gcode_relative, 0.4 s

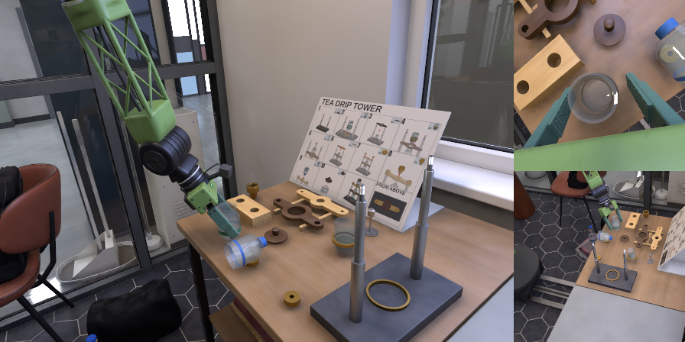R 923 168 38, 46 -22 -86, -43 -90 0, 84. Base. Camera 625 -455 445, 49 79 -37, 83 -55 -8

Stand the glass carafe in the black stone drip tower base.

G91 G1 X0.7 Y-0.7 Z-2.9
